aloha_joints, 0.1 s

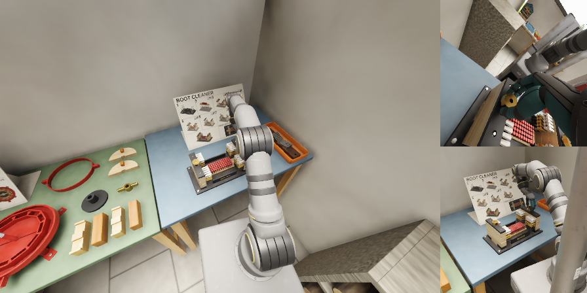R joints 3 43 -6 62 -3 112 170, 462 -72 140, 0 -1 -100, -100 -2 1, 27, tips 14 17 105, 21 57 106, 5 58 106. Torso joints 507. Base. Camera 17 140 658, 66 -16 -74, -23 -97 0
[0.045, 0.755, -0.107, 1.082, -0.045, 1.949, 2.973, 0.34, 0.014, 0.017, 0.105, 0.021, 0.057, 0.106, 0.005, 0.058, 0.106, 0.507, 0.000, 0.000, 0.000]

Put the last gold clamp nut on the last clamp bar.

[-0.030, 0.790, -0.300, 1.044, 0.131, 1.979, 3.025, 0.41, 0.014, 0.014, 0.105, 0.021, 0.062, 0.106, 0.005, 0.063, 0.106, 0.507, 0.000, 0.000, 0.000]
